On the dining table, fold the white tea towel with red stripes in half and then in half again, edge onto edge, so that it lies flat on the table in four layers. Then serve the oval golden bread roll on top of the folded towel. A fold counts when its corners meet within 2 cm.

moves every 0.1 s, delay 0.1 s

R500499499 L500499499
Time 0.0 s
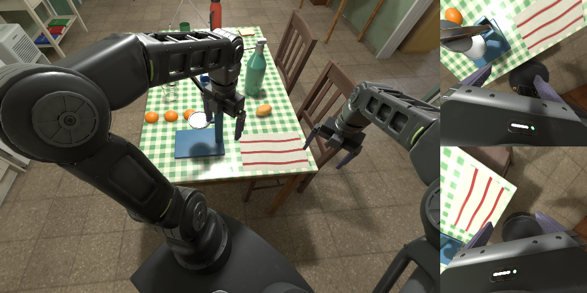C556 R589647338500600500577500436110e571550261 L503626353500600500577500436110e455537286

R507499499 L507504500500498500500
R517499500 L517511502500494500500
R528500501 L529518504500489500500
R537500503 L538524506500486500500
R542500503 L543528507501485500500
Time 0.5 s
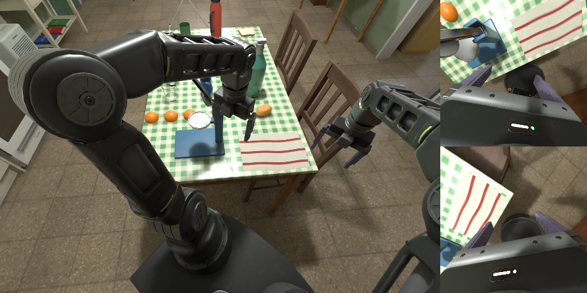C556 R599647339500600500577500436110e574552262 L513632355500600500584500446110e458537293

R542499503 L544529506501484500500
R537499502 L543528506501484499500
R530499501 L543528507501484499500
R518499500 L543528507501484499500
R507499500 L543528507501485499500
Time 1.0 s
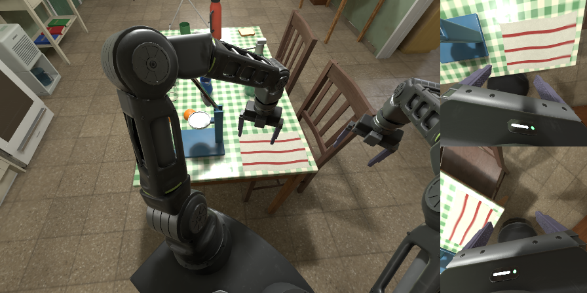C556 R618647341500600500577500436110e582559266 L536649359499600500597501474110e470543317

L543528507501485499500
L543528508501484499500
L538525507501486499500
L529520505501489500500
L518511503501493500500
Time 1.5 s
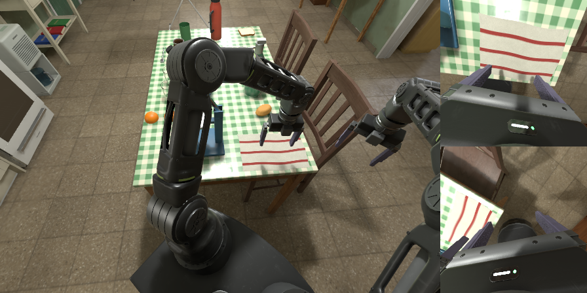C556 R619647341500600500577500436110e583560267 L559664363500600500600500502110e489555332

L508504501
L502500500500499499500
hold
hold
hold
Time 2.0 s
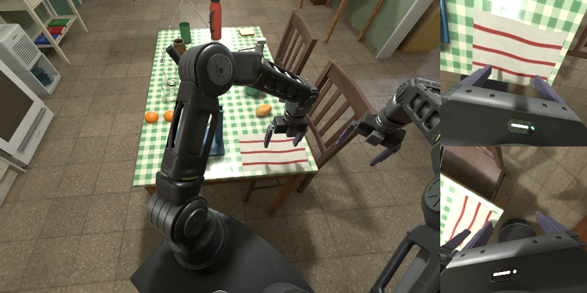C556 R619647341500600500577500436110e583560267 L562666364500600500600500507110e494559334

hold
hold
R499499498 L499499498
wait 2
R500499499 L499501500
L499513505
L499526511
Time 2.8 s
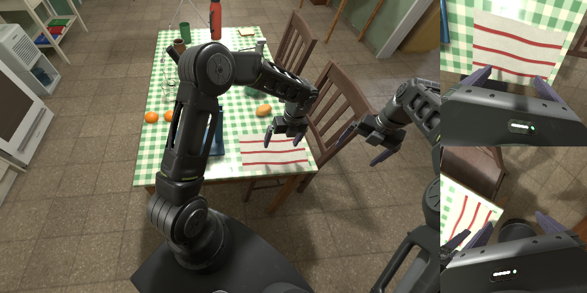C556 R619647341500600500577500436110e583560267 L562666364500600500600500507110e494558334

L499537515
L498542516
L498535512
L498524507e504517510
L499517504501501499500
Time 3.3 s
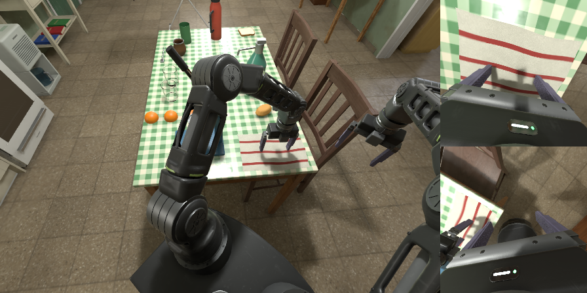C556 R619647341500600500577500436110e583560266 L561685371499600499600501507110e499569341

L500515501
L500508500
hold
L499506500500504500500
L499506501500509500500
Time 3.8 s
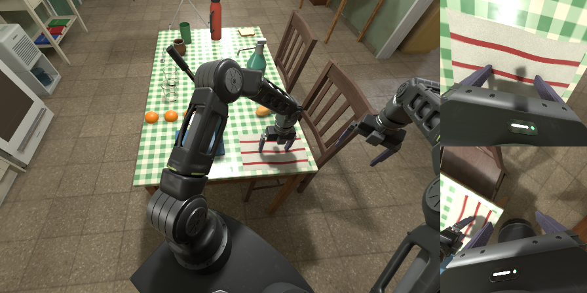C556 R619647341500600500577500436110e583560267 L562690373500600500600500506110e500572343

L499506502500516500500
L498506503500523500500
L497506504500527500500
L497506504500528500500
L497506503500528500500
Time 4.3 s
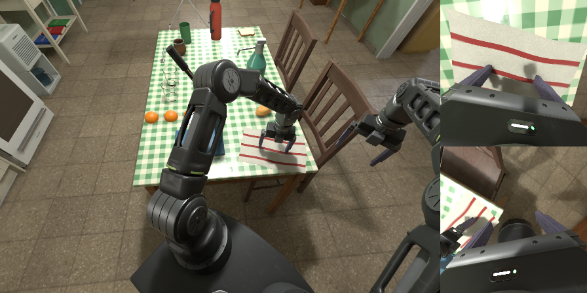C556 R619647341500600500577500436110e583560267 L562690375500600500597500474110e499574345

L497506503500528501500
L498506502500528501500
L497506500500528501500
L497506499500528501500e494510507
L497506499500528501500e495510507
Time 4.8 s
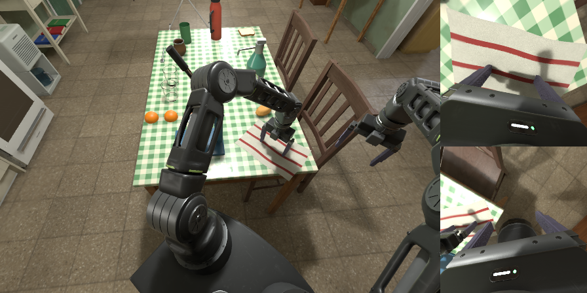C556 R619647341500600500577500436110e583560267 L562690377501600500572500430110e497576347

L497506498500528501500
L497506496500528501500
L498506494500527500500
L498506492500526500500
L498506493500520501500
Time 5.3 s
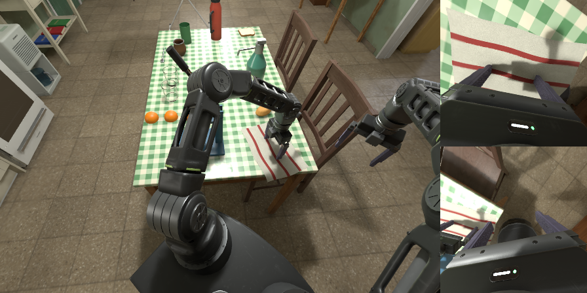C556 R619647341500600500577500436110e583560267 L562690376501600500529500404110e494579349

L498506495500513501500
hold
L498506497500503501500
hold
hold
